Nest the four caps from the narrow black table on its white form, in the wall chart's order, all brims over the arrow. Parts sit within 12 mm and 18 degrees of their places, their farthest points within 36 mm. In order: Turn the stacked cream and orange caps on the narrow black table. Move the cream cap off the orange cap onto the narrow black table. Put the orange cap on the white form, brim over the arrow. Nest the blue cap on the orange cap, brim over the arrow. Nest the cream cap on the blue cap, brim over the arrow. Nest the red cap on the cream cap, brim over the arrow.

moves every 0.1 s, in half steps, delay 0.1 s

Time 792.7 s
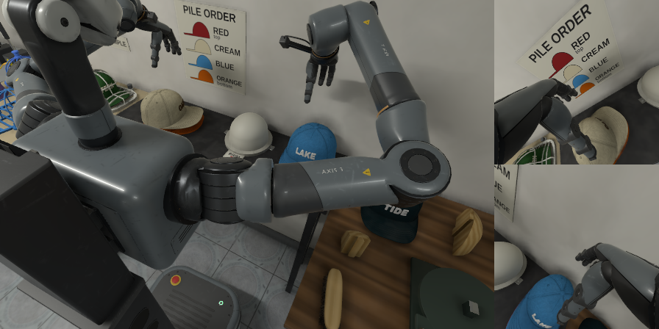C545 R549593423500600500541500591096t517487622i529606624m506607625r482607621e564575321 L431589468500600500461500408096t517513622i529394623m506393625r482393621e346589423

hold
Lt500501499i500498499
Lt500508497i501491496m500495498r500498499
Lt500516492i502484491m500490494r499492495
Lt500520488i502479485m500481487r498485490
Lt500517488i502483487m500481486r498483488
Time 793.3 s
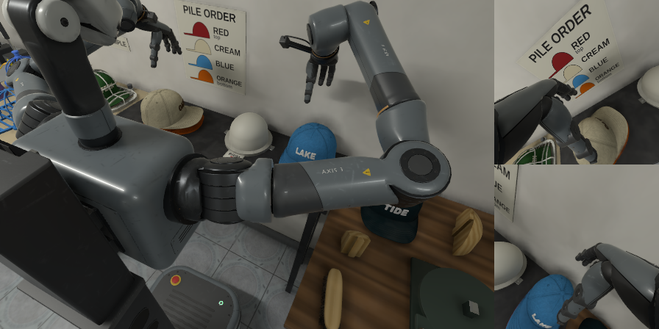C545 R549593423500600500541500591096t517487622i529606624m506607625r482607621e564575321 L431589468500600500461500408096t517520619i530388621m506389623r482391620e346589423

Lt500510491
Li501495494m500493494r499492494
Lm500497497r499494495
hold
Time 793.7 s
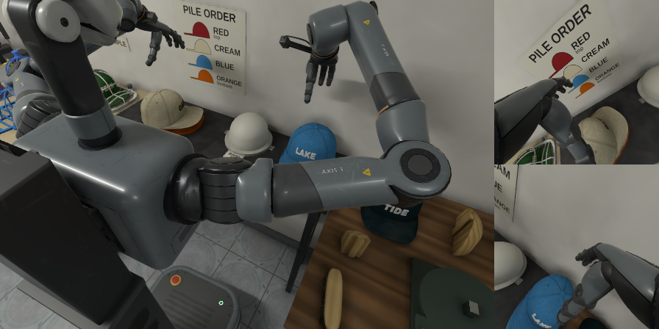C545 R549593423500600500541500591096t517487622i529606624m506607625r482607621e564575321 L431589468500600500461500408096t517536607i532372608m506370609r480374608e346589423

L497506502500498500500i500499499
L492518503500494500500
L484538509500488500500
L475558517500482500500
